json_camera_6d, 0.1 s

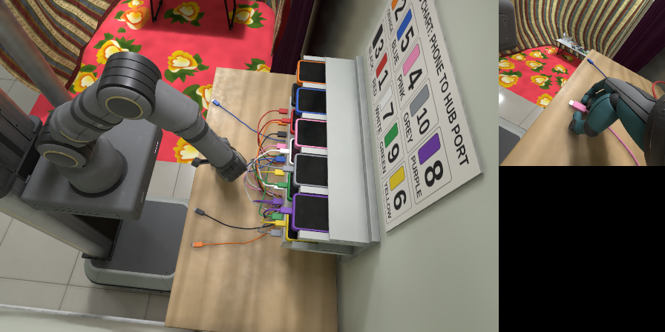R -108 -32 952, -38 35 86, 17 -89 43, 11, tips 14 23 91, 15 56 91, 5 37 63. Base. Camera 832, 4 -46 -89
{"arm": {"position": [-0.108, -0.032, 0.952], "rotation": [-0.911, -0.307, -0.274, 0.168, -0.886, 0.431], "gripper": 0.011, "thumb": [0.014, 0.023, 0.091], "index": [0.015, 0.056, 0.091], "middle": [0.005, 0.037, 0.063]}, "base": [0.000, 0.000, 0.000]}

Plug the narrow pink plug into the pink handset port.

{"arm": {"position": [-0.108, -0.032, 0.954], "rotation": [-0.912, -0.307, -0.272, 0.170, -0.886, 0.431], "gripper": 0.011, "thumb": [0.014, 0.024, 0.090], "index": [0.015, 0.056, 0.092], "middle": [0.005, 0.037, 0.063]}, "base": [0.000, 0.000, 0.000]}
